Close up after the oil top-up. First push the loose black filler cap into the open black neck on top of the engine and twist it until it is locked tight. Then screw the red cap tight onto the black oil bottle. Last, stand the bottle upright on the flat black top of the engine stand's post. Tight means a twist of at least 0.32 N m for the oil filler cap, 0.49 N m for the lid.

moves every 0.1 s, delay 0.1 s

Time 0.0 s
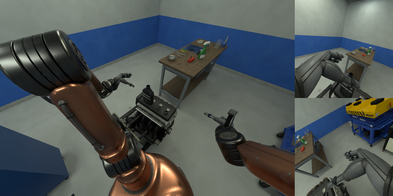C549 R582605311488546588594535495081t513490603i518589604m503590605r489590602e560522219 L473599374584546530527514405080t513510603i518411604m503411605r489410602e456524292

hold
R500502500 L500502500
R500507500e500507500 L500507500e500507500
R500513500e500514499 L500513500e500514499
R500519500e500520500 L500519500e500520500
R500524499e501521503 L500524500e499522503
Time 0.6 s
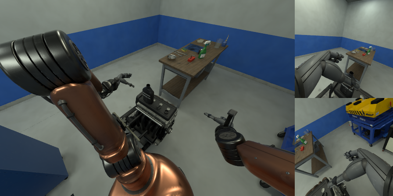C549 R582605311488546588594535495081t513490603i518589604m503590605r489590602e560522219 L473599374584546530526514405080t513510603i518411604m503411605r489410602e456524292

R500527499e501522505 L500526500e498523504
R500523500e500521503 L500523500e499521502
R500520500e500520500 L500520499e500520500
R500518500e500520498 L500518499e501520499
R500518500e500521498 L500518499e501520499
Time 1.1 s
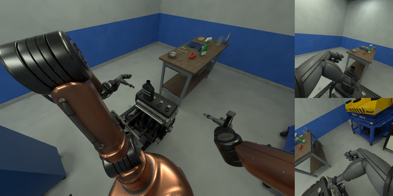C549 R582607311488546588594535495081t513490603i518589604m503590605r489590602e560522220 L473601374584546530527514405080t513510603i518411604m503411605r489410602e456525293

R500519500e500521499 L500519500e500520499
R500521500e500521501 L500521500e499521501
R500520500e500520500 L500520500e500520500
R500520500e500520499 L500520500e500520500
R500519499e500521499 L500519500e500520499
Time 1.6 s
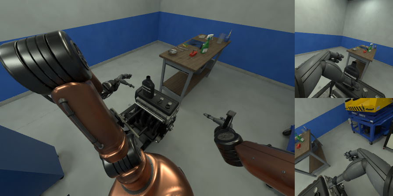C549 R582607311488546588594535495081t513490603i518589604m503590605r489590602e560522220 L473600374584546530527514405080t513510603i518411604m503411605r489410602e456525293

R500519499e499520499 L500519500e500520499
R500517500e499520497 L500517500e502519497
R500511500e499517495 L500511500e503515495
R500504500 L500504499
L500500499
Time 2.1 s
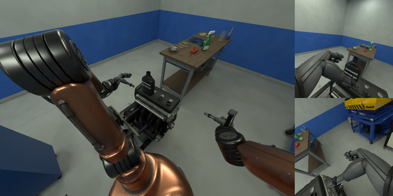C549 R582605311488546588594535495081t513490603i518589604m503590605r489590602e560522219 L473598374584546530527514405080t513510603i518411604m503411605r489410602e457524291

hold
hold
hold
hold
Lr500502500
Li501500500m501500500r500521501
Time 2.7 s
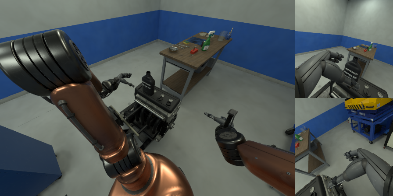C549 R582605311488546588594535495081t513490603i518589604m503590605r489590602e560522219 L473599374584546530527514405080t513510603i518411604m503411605r489410602e456524292

Li502500500r501546487
Lm502500500r502551465
Lr502535454
hold
hold
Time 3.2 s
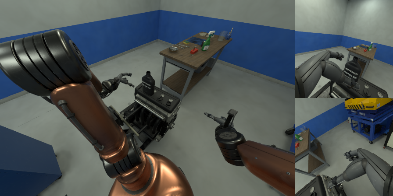C549 R582605311488546588594535495081t513490603i518589604m503590605r489590602e560522219 L473599374584546530527514405080t513510603i520411604m505411605r491466560e456524292

Lr500500495
L503498500499499501500t500494501i500508501m500507500
L514490502496497506500t500488501i500515501m500512500
L527482504493495511500t500487501m500512500
L540478504489492516500t500488500i500511500m500512500
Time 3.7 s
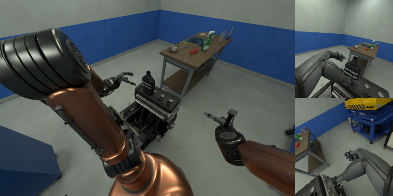C549 R582605311488546588594535495081t513490603i518589604m503590605r489590602e560522219 L479595375578554530529511405065t513500605i520424605m505421605r491466556e460522284

L546478505486490519500t500488500i500511500m500512500
L540485506488491518500t500487500i500512500m500512500
L530494507492492515500t500487500i500512500m500512500
L527501506493493512500t500489500i500510500m500512500e493503512
L528504504491493512500t500491500i500505500m500505500e498503520
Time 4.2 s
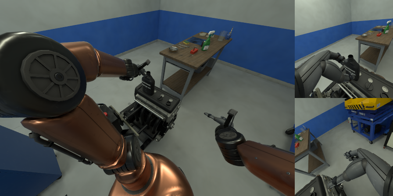C549 R582605311488546588594535495081t513490603i518589604m503590605r489590602e560522219 L498590379555579528542503409031t513483605i520440606m505438605r491466556e461520277

L536516504488492515500t500497500i500504500m500505500e503505539
L544529507487491518500i500501500m500501500
L544539510488491518500t501493498i500506499m500506499r500500499
L539544509490491517500t500498500i500501500m500502500r501500500
L536548507491492516500t500491498i500504499m500504499r500500499
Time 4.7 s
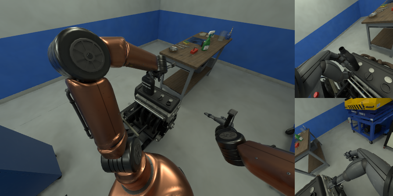C549 R582605311488546588594535495081t513490603i518589604m503590605r489590602e560522219 L519606382525596515555498417018t513476604i520446605m505445605r492466555e466529309

L534550506491492514500t499502500i500498500m500499500r500500501
L531549505491493513500t500502500
L527546505492494511500t500504501
L520535503495496508500
L512524502497497505500
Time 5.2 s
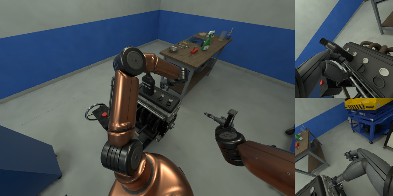C549 R582605311488546588594535495081t513490603i518589604m503590605r489590602e559522219 L534631384503600502565500424020t513477604i520444605m505444605r492466556e486550334

L506511501498499503500
hold
L500500500500500500500
hold
L499501500
L494509504
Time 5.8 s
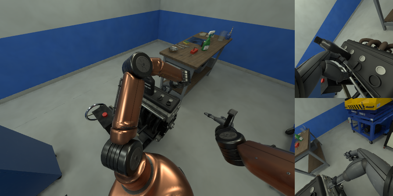C549 R582605311488546588594535495081t513490603i518589604m503590605r489590602e560522219 L536634385500600500566500425021t513477604i520444605m505444605r492466556e489553336

L489520508500499500500
L485527511
L485529512500499499500
L486525510500499499500
L488522508500499500500
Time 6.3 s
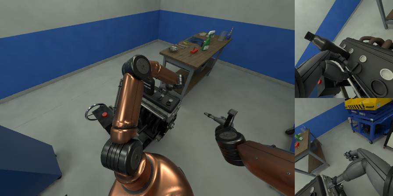C549 R582605311488546588594535495081t513490603i518589604m503590605r489590602e560522219 L529646389501600500567499426021t513477604i520444605m505444605r492466556e487559340

L492519506
L495518505500499500500
L497516503
L498515501
L499512500
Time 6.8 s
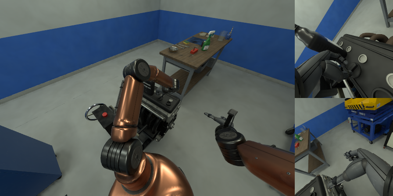C549 R582605311488546588594535495081t513490603i518589604m503590605r489590602e560522219 L526656392500600500568500427021t513477604i520444605m505444605r492466556e488564342

L500511500
L500507500
hold
L500502499
L500502499500500500500
hold
Lt500495500i500504500m500504500
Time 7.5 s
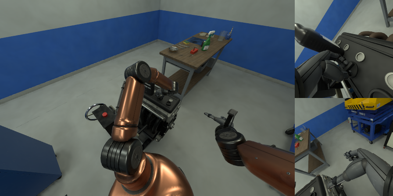C549 R582605311488546588594535495081t513490603i518589604m503590605r489590602e560522219 L526660392501600500568500427021t512477604i520444605m505444605r492466556e489566343

L500501499
L500500500m500504500
Lt500495500i500504500m500505500
L499498500t500495500i500504500
L500490499t500495500i500504500m500505500
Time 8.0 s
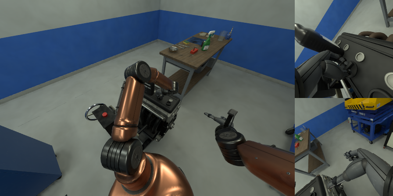C549 R582605311488546588594535495081t513490603i518589604m503590605r489590602e560522219 L526659392501600500568500427010t513472605i520450605m505450605r492466556e488566343

L501482499t500495500i500505500m500505500
L505481495t500499500i500502500m500501500
L511485491t502484493i499507497m499506496r500500499
L518492487t504468483i497514493m499514491r500500497
L523497483t507458472i496520489m498520487
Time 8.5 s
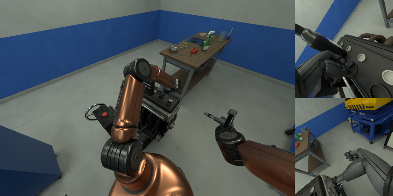C549 R582605311488546588594535495081t513490603i518589604m503590605r489590602e560522219 L530652389501600500568500427004t513469604i520452605m505452605r492466555e490561341

L526499480t506461474
L525499481t506461474i496521489r500500498
L521501485r500500498
L516503488r500500498
L509503493
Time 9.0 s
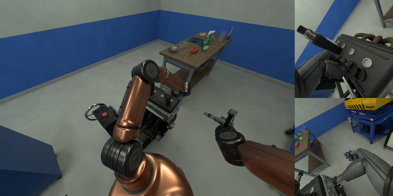C549 R582605311488546588594535495081t513490603i518589604m503590605r489590602e559522219 L542652380500600500568500427003t513468604i520452605m506452605r492466551e498563340

Lr500500498
hold
hold
L499502500r500499498
L500505500e499505503
L500506500
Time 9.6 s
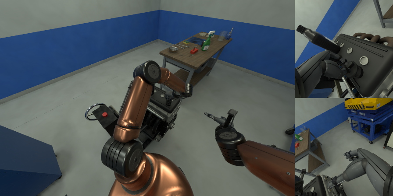C549 R582605311488546588594535495081t513490603i518589604m503590605r489590602e560522219 L543654379501600500568500427003t513468604i520452605m506452605r492466549e499564340

L500505500
L499505500m498521487r500499499
L500505500
R500500500 L500505500
hold
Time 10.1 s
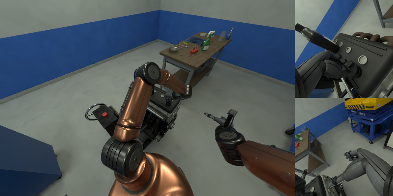C549 R582605311488546588594535495081t513490603i518589604m503590605r489590602e560522219 L543655380501600501568500427003t512468604i520453605m505452605r492464547e499566341

hold
L499501500t503478490i498511496m500511495
L499499500t500499500i500501500m500501500
L499499500t500502500i500498500m500498500
Lt500503500i500496500m499496500
L500499499t500506500i500493500m500494500r500501502
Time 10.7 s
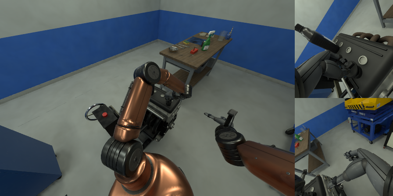C549 R582605311488546588594535495081t513490603i518589604m503590605r489590602e560522219 L543655380501600500568500427008t512471605i520451605m505451605r492464547e499565341

Lt500506500i500493500m500494500r500501504
Lt500504500i500497500m500497500r500502505
Lt500501500m500499500r500501505
L500500500r500501504
L500501500r500500503
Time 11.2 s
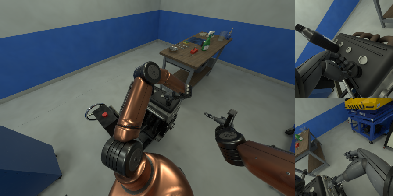C549 R582605311488546588594535495081t513490603i518589604m503590605r489590602e560522219 L543655379501600500568500427019t512477604i520445605m505445605r492466553e499565341

L500502500
L500502499r500500501
hold
L499501498t501499500m501500500
hold
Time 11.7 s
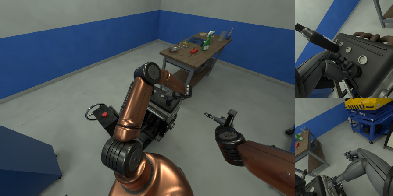C549 R582605311488546588594535495081t513490603i518589604m503590605r489590602e560522219 L543655379501600500568500427018t512476605i520446605m505445605r492466555e499565341

L499502498
Li499500501
L500503499m500501501
L500504499
L499505499
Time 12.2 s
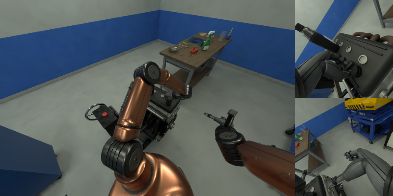C549 R582605311488546588594535495081t513490603i518589604m503590605r489590602e560522219 L543655379501600501568500427017t513476604i520446606m506446606r492466555e499565341

hold
Lm499500500
hold
L500505499t500495500i500506500m500506500
L500502499m500505500
L500500499t500495500i500507500m500506500
Lt499500500i500508499m500506500
L500500500t500501500i500508499m500506500
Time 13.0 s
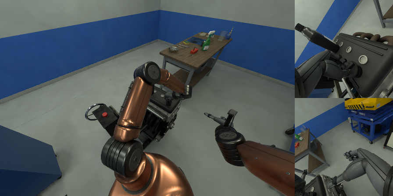C549 R582605311488546588594535495081t513490603i518589604m503590605r489590602e560522219 L543655379500600500568500427008t513472605i520451606m505451606r492466555e499565340

Lt501489497i499505498m500504498
L499500499t503471487i497510495m499509493r500500498
Lt506458475i496516491m499515489
L500500499t507458472i496520488m498519487r500500497
Lt506461474i496523488m499520487
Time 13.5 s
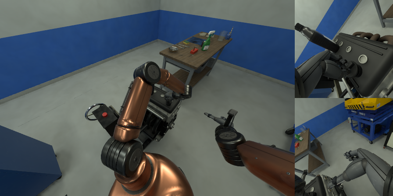C549 R582605311488546588594535495081t513490603i518589604m503590605r489590602e560522219 L543655379501600500568500427003t513469604i519453606m504453605r492466554e499565340

L499501499t506462475i496524487r500500498
L500500499r500500498
Lr500500498
L501500500
Lt505462475i495523487r500500498
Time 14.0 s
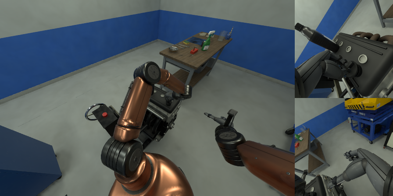C549 R582605311488546588594535495081t513490603i518589604m503590605r489590602e560522219 L543655379501600500568500427003t514469604i520453606m505453605r492466550e499565340

L499501500
hold
L499502500r500499498
L499504500
hold
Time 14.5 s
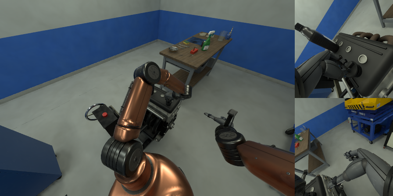C549 R582605311488546588594535495081t513490603i518589604m503590605r489590602e560522219 L543656379501600500568500427003t514469604i520453606m505453605r492466548e499565341

hold
L499503500500509500500r500499500
L500502500500520500500
L499502500500529500500
L499503500500534500500
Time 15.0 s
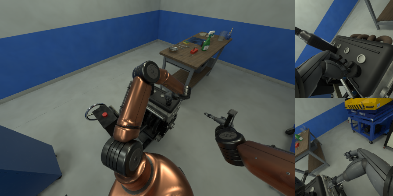C549 R582605311487546588594535495081t513490603i518589604m503590605r489590602e559522219 L543656379501600500553500415003t514469604i520453606m505453605r492465547e495562340

L499503500500537500500e476490499
L499503500500538501500
L499503500501539501500
L500502500501539500500
L500502500500538500500
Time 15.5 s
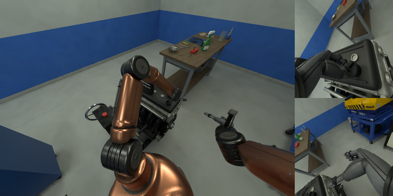C549 R582605311488546588594535495081t513490603i518589604m503590605r489590602e560522219 L543656379500600501488501401003t514470604i520453605m505454604r492464547e483557339

L500502500499538500500e478498500
L500502500500538500500
L500502500500538500500
L500502499500538501500
L500502499500539500500
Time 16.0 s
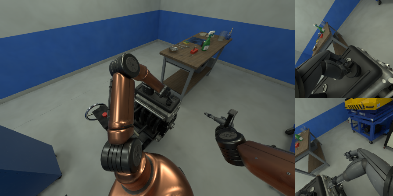C549 R582605311488546588594535495081t513490603i518589604m503590605r489590602e560522219 L544656380501600500427501431003t514470604i520453605m505454604r492464547e477554338

L500502500500538500500
L500502500500538500500
L500502499501538500500t504461475i495522488m499518489r500499499
L500502499501539501500
L499502499500539501500e516518509
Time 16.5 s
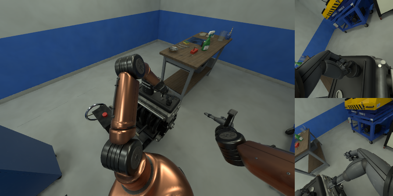C549 R582605311488546588594535495081t513490603i518589604m503590605r489590602e560522219 L544656379502600501400502494003t514470604i520453605m505454604r492464547e484557339

L499502499500538501500
L499502500500538500500
L499502500501537500500
L499502500501532500500
L499502500501525501500
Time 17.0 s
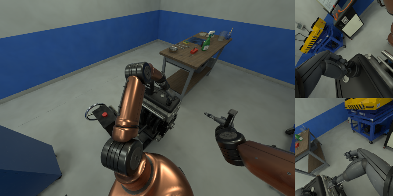C549 R582605311488546588594535495081t513490603i518589604m503590605r489590602e560522219 L544656379501600500419501558003t514469604i520453605m505454605r492463546e492568344

L499502500500515501500
Lt503461475i495523488
hold
hold
L498500500t500478490i498512495m500510495
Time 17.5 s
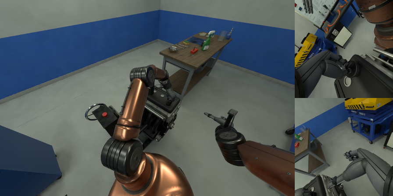C549 R582605311488546588594535495081t513490603i518589604m503590605r489590602e560522219 L544656379501600500430501572003t514469604i520453605m505454605r492463546e494571345

L498498500t501500500i499500500m500501500
L498491500t500502500i499498500m500498500
L498485500501498500500t500504500i499496500m500496500
L498487500501487500500t500509500i500490499m499490499r500501502
L499494500500474500500t499521500i500478499m500478499r500501504
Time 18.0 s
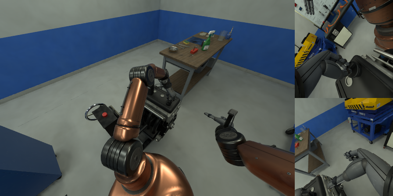C549 R582605311488546588594535495081t513490603i518589604m503590605r489590602e560522219 L544652379501600501428500569009t514473604i520450606m505451605r492463546e492567343

L499499500499461500500t499523500i500476500m500475500r500501504
L500500500500452500500r500501505e483469485
L500500500500447500500r500501504
L500499499500447499500r500501504
L499500500500448499500r500501503
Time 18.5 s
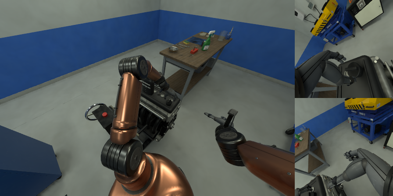C549 R582605311488546588594535495081t513490603i518589604m503590605r489590602e560522219 L544652379501600500400501495059t513496604i520425606m505425605r492465553e483552336

L499500501500447500500
L498500500500447501500
L498500500500447501500
L499499501500448501500
L500499501500447500500
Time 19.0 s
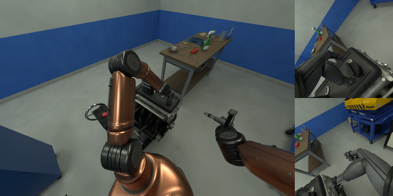C549 R582605311488546588594535495081t513490603i518589604m503590605r489590602e560522219 L543652379501600500449500414060t513497604i520425606m505424605r492466555e481551335

L500500501500447500500e530510504
L500500501500447501500
L500499501500447501500
L500499501500447501500
L500500500500447501500
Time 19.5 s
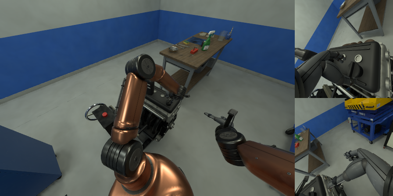C549 R582605311488546588594535495081t513490603i518589604m503590605r489590602e560522219 L543652379501600500543500410060t513497604i520425606m505424605r492466555e498558337

L500500500500449500500e526527506
L500500500500456500500
L499501500499466501500
L499508500500481501500
L500516499
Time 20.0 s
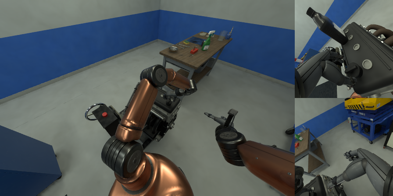C549 R582605311488546588594535495081t513490603i518589604m503590605r489590602e560522218 L543652379500600500595500468060t513497604i520425606m505424605r492466555e508570339

L500516500
L499511500
L499505500500500499500
hold
hold
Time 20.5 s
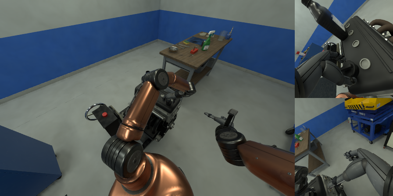C549 R582605311488546588594535495081t513490603i518589604m503590605r489590602e560522219 L543658379501600501595499469060t513497604i520425606m505424605r492466555e509573340

L500500500t500493500i500504500m500505500
hold
Lm500505500
Lt500499500i500504500m500505500
Li500504500m500505500
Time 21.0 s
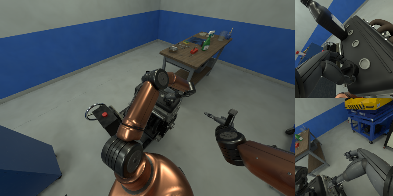C549 R582605311488546588594535495081t513490603i518589604m503590605r489590602e559522219 L543659379501600501595499469050t513492604i520429606m505430605r492466555e509573340

Li500504500m500505500
Li500504500m500505500
Li500505500m501500500
Li500505500
Li501500500m500501500
Lt501481498i500508499m500509498r500500499
Lt503464492i499516496m499517495r500500498
L500499500500502500500t504453483i498524493m499523491
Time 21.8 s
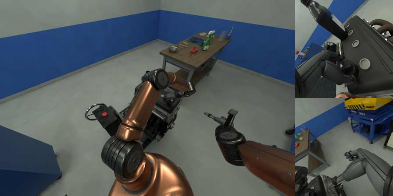C549 R582605311488546588594535495081t513490603i518589604m503590605r489590602e559522219 L543659379501600501595499469043t513490604i520435605m505435605r492466554e509573340

L500499500500509500500t504455483r500500497
L500499500500519500500t504454482i497524493m499524491
L499499500500528500500r500500498
L499500500501534500500m500524491r500500498
L499500499501537501500
